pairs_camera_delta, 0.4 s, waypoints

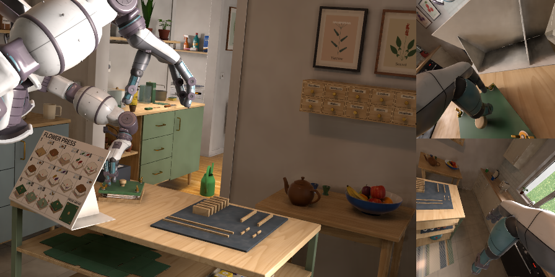R -124 -98 1310, -7 98 18, 94 1 34, 119, tips 21 -14 152, 30 130 154, 6 130 155. L -398 170 2223, -8 98 18, 16 -17 97, 20, tips 21 -30 154, 22 -86 155, 8 -54 93. Base. Camera 687, 8 -98 -18

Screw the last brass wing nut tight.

R: position x=+0 y=+0 z=+0 thumb thumb_x=+0 thumb_y=+0 thumb_z=+0 index index_x=+0 index_y=+0 index_z=+0 middle middle_x=+0 middle_y=+0 middle_z=+0 | L: position x=-4 y=+2 z=-14 rotation rx=+0.0 ry=+0.0 rz=-0.1 grip=+1 thumb thumb_x=+0 thumb_y=+0 thumb_z=+0 index index_x=-1 index_y=-3 index_z=+0 middle middle_x=+0 middle_y=+0 middle_z=+0 | base forward=+0 left=+0 turn_left=+0.0
